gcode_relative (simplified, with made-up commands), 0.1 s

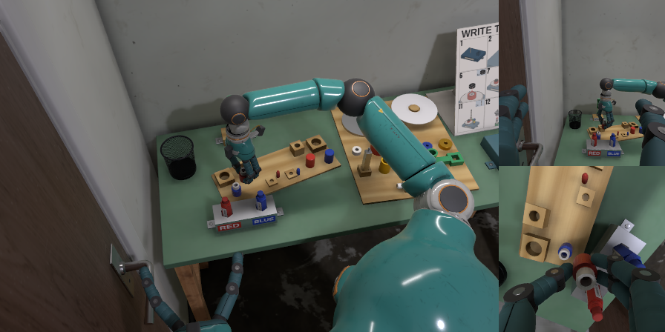R 558 -77 127, -2 0 -100, -99 10 2, 20, tips 0 -18 146, 12 19 147, -12 20 147. L 317 295 428, 77 -63 11, -63 -78 -3, 126, tips 0 75 145, 12 -74 147, -12 -74 147. Base. Camera 11 456 1068, 45 -46 -77, -76 -65 -6

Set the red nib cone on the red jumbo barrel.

T1 G91 G1 X-1.8 Y18.3 Z5.8 A0.0 B0.1 C8.8 S5.4
